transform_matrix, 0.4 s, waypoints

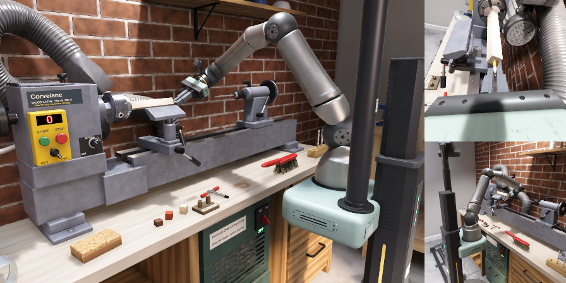R 605 195 331, 17 85 -51, 95 -1 31, 6. Base. Camera -320 955 451, 68 -70 -23, -72 -69 -1
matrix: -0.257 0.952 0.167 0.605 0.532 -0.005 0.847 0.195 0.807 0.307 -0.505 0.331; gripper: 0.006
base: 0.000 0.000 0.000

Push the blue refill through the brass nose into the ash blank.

matrix: -0.261 0.950 0.170 0.605 0.528 -0.007 0.849 0.198 0.808 0.312 -0.500 0.331; gripper: 0.038
